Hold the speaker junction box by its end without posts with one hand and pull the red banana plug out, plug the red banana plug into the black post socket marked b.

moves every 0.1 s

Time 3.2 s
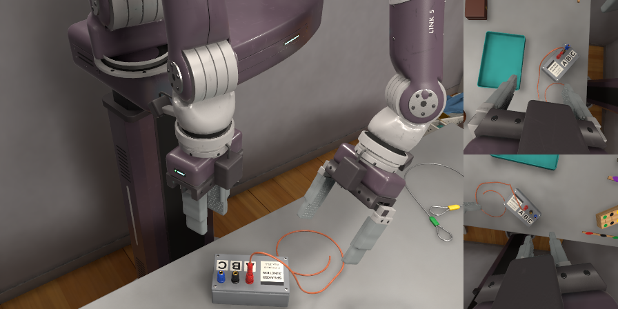C539 R491631376499600500442500419035e479507397 L532645378454584472453504588094e550533426

R513513512500498499500 L491514499500518505500
R513514511 L491514500500519504500
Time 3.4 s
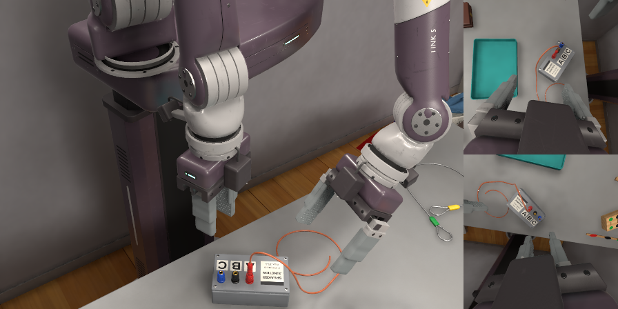C539 R493634378499600500443500418035e482509396 L531648378448583479466502594094e551539424

R513515509499499499500 L491514500500519503500
R512514507499498499500 L492514501500519501500
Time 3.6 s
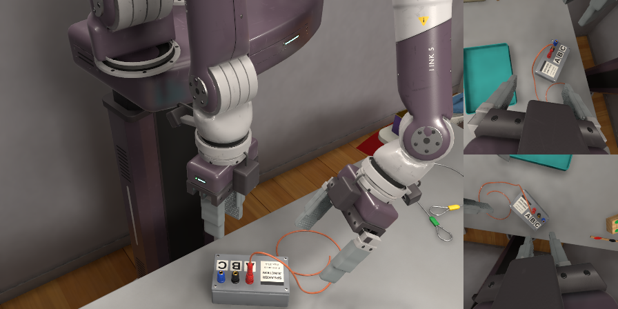C539 R495637379499600500443500418035e485512395 L529651377444582485476501597094e551544422

R510512505 L493512502500519500500
R508509502500499500500 L495509503500517500500
